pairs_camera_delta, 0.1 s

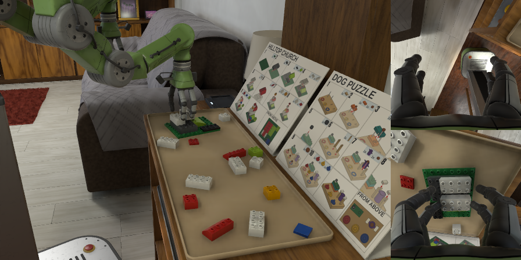R -46 -65 1269, -1 92 39, -43 -36 83, 76, tips 18 -46 147, 18 45 147, -18 37 147, -18 -38 147. L -332 -281 1454, 0 91 41, 56 34 -75, 126, tips 18 74 147, 18 -74 147, -18 -74 147, -18 74 147. Base. Camera 523, 0 -91 -41

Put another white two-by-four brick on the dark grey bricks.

R: position x=+0 y=+5 z=+2 rotation rx=+0.3 ry=-0.1 rz=-0.1 grip=+1 thumb thumb_x=+0 thumb_y=+0 thumb_z=+0 index index_x=+0 index_y=+0 index_z=+0 middle middle_x=+0 middle_y=-12 middle_z=-2 ring ring_x=+0 ring_y=+12 ring_z=-2 | L: position x=+0 y=+0 z=+0 | base forward=+0 left=+0 turn_left=+0.0
